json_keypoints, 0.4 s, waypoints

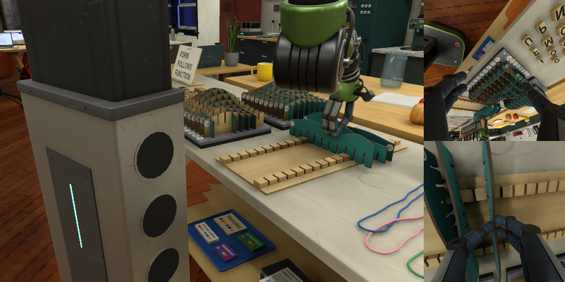R 507 -139 70, -16 8 -98, -93 33 18, 0, tips 0 -8 145, 12 8 146, -12 8 147. L 338 485 209, 30 -31 -90, 93 31 20, 94, tips 0 56 146, 12 -55 147, -12 -55 146. Base. Camera -376 -434 381, 72 60 -36, 64 -77 -1
{"right": {"points": [526.5, -148.2, 188.3, 516.3, -142.4, 68.4, 497.8, -135.8, 72.0], "thumb": [0.0, -7.6, 144.9], "index": [11.5, 8.0, 146.3], "middle": [-11.5, 7.8, 146.9]}, "left": {"points": [301.8, 521.9, 317.6, 390.7, 502.7, 220.7, 284.8, 466.8, 197.8], "thumb": [0.0, 56.2, 145.6], "index": [11.5, -55.0, 146.8], "middle": [-11.5, -55.2, 146.3]}, "base": [0.0, 0.0, 0.000]}

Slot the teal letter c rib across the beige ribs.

{"right": {"points": [526.5, -147.5, 203.0, 516.3, -141.8, 83.2, 497.7, -135.1, 86.8], "thumb": [0.0, 18.4, 128.6], "index": [11.5, -11.8, 135.5], "middle": [-11.5, -14.0, 134.9]}, "left": {"points": [301.7, 521.8, 317.7, 390.9, 502.7, 220.8, 284.5, 466.6, 197.9], "thumb": [0.0, 56.5, 145.6], "index": [11.5, -55.2, 146.7], "middle": [-11.5, -55.6, 146.3]}}
